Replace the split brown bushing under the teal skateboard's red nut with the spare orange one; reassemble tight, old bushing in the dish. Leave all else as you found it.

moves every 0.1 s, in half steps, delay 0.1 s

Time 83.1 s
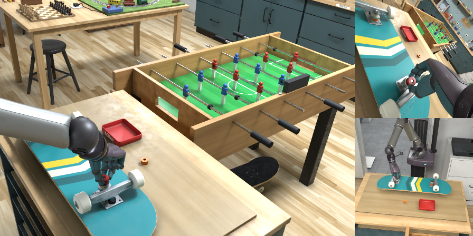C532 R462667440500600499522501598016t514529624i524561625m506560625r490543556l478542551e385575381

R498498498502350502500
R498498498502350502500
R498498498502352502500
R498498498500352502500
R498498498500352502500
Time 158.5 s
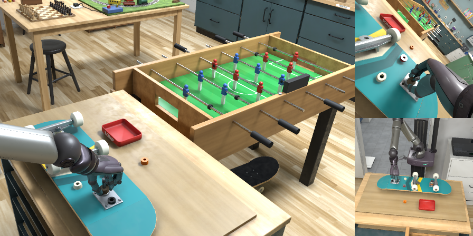C532 R461676440503600503561495579017t514529624i525561626m507560625r491540559l479539554e386581366

R498472500t502516495i497489496m499493497r500501498l500501498
R498464500t503517495
R498456500l500501499
R498448500r499501499l500501499
R498440502
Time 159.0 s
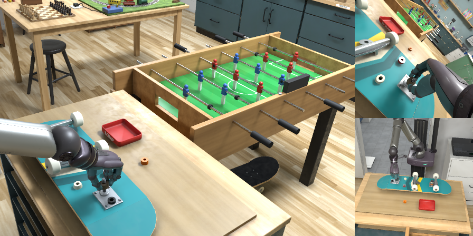C532 R461671440503600503561495579016t515529624i524561626m506560625r491541557l479541552e383580367

R499440508500498500500
R499446532500492500500t502517495r500502499l500501500
R498454562500486500500
R500468597498478502500
R500482624498472502500t502515496i499490497m500496499
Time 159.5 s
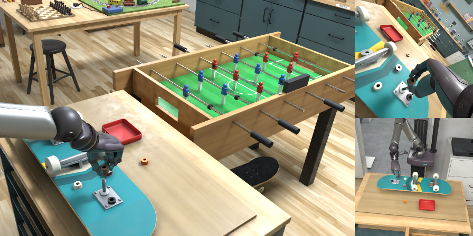C532 R462660447503600503557496582016t515529624i523561626m506559625r490543556l478542551e382578370

R501492640498468502500t502512497i499491497m500497499
R500496648498466500500
R499500650498464500500
R499502652498464500500
R500508650498464500500
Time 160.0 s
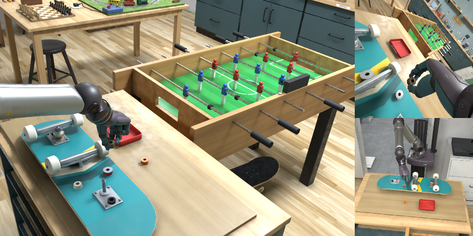C532 R462659475501600502537498593017t514529624i524561626m506560625r490543556l478542551e400583383

R500512650498466500500t502513497
R498518650498466500500e590562596
R498522648500466500500t502515496i498490497
R500532646500466500500t503517495i498489496m500495498
R501540642500468500500t503518495
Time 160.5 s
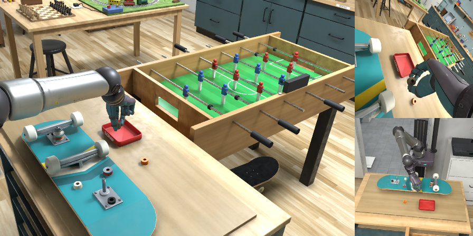C532 R462663504500600501514499599017t514529624i524561626m506560625r490543556l478542551e418595401

R499554630498470500500i498488496
R498564611498474500500
R497564579500482500500
R498556546
R499536520
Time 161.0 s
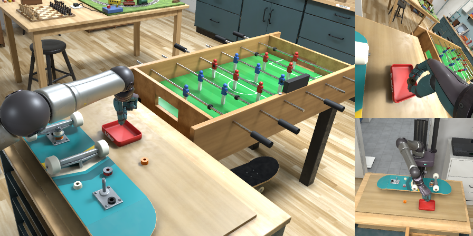C532 R463673524500600500498500600016t514529624i525561626m506560625r490543556l478542551e425607418

R499518506500498498500
hold
hold
hold
hold
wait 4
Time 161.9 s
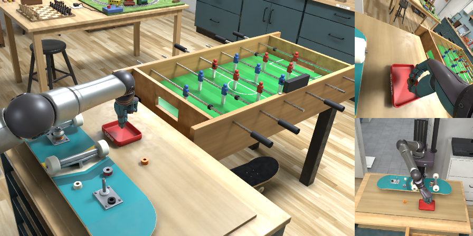C532 R463677526501600500497500600016t514529624i525561626m506560625r490543556l478542551e427610421

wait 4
Ri497487495
R499504496
R495520495502500502500
R493536495
R493548495
R494550497
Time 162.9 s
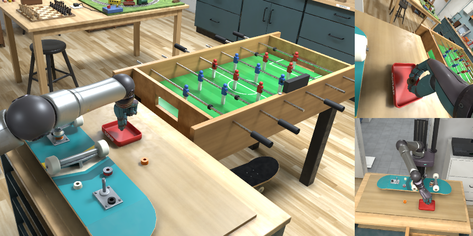C532 R462681525500600500497500600016t514529624i524561626m506560625r490543556l478542551e428612420

R496542497
R496528499
R496514499t504518495m500496499
hold
R498502498
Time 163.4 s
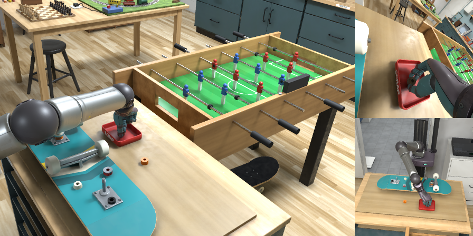C532 R461687525500600500497500600016t515529624i524561626m506560625r490543556l478542551e429614420

hold
hold
hold
Rt502510498i498493498m500498499
Rt500501500i500499500m500499500
Rt500498500i500502500m500502500
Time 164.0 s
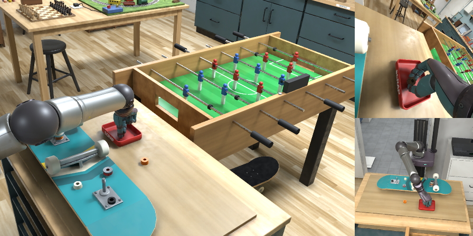C532 R462688525500600500497500600017t515529625i524561626m506560625r490543556l478542551e429614420

Rt500497500i500504500m500504500
Rt500494499i500508499m500510499r500499502l500499501
Rt500495500m500508500r500498504l500498503
Rt500499500i500504500r500497505l501498506
Rr500499506l500499504
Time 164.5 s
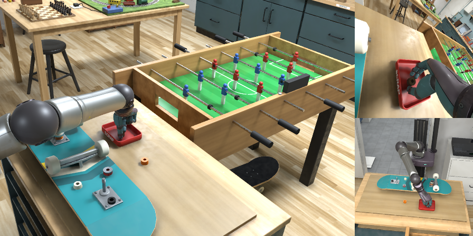C532 R462687525500600500497500600032t514522624i524569625m506569625r490541559l478540553e429614420

R498490498l500500502
R498474498i500499500r500500504l500500502
R504460490500504500500t500501500r500500502
R514452476500512500500r500500502
R528456456500522500500l501500501e485466465
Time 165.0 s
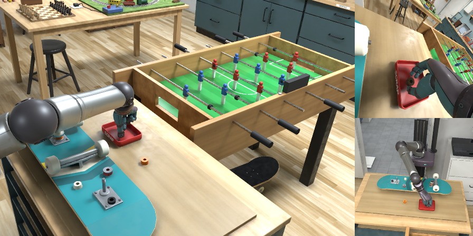C532 R462685525500600500497500600031t515524625i524569626m506570625r490540565l478540558e428613420

R544462432500536500500e482456452
R557470412500546500500e475450443
R563478399500552500500l500499501e469444444
R566486393500556500500e466444450
R568490394500556500500e464448458
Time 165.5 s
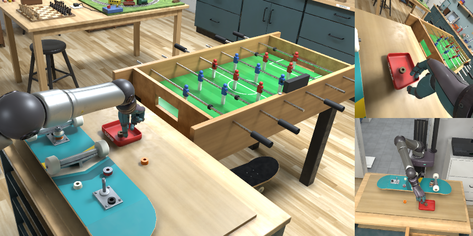C532 R471678511500600500524500597030t515524625i524569626m506570625r490541566l479539559e423601409

R566496395500556500500e465454468
R563498403500552500500e467460476
R553502415498544500500e474468486
R539504436498534500500
R526506456498522500500
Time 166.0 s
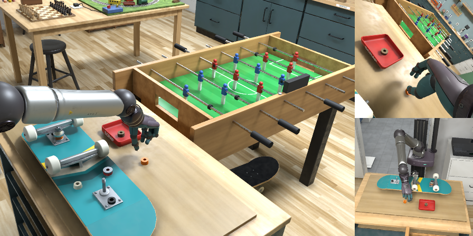C532 R483677492499600501555500583030t515524625i524569626m506570625r490541566l478539559e417594404

hold
R506502489500506498500
hold
hold
R498498500500500500500
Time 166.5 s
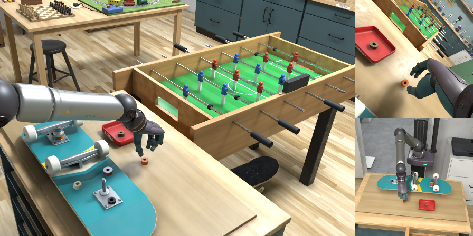C532 R486678488500600500562500579030t515524625i524569626m506570625r490541566l478539559e416593404

hold
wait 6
R496514499t500498500i500502500m500502500
R494530501
R494546501
R496550501
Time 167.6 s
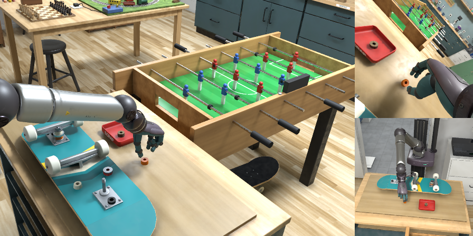C532 R486680488500600500562500579033t515523625i524571626m506571625r490541566l478539559e416593404

R496544499
R498532500
R498520500
hold
hold
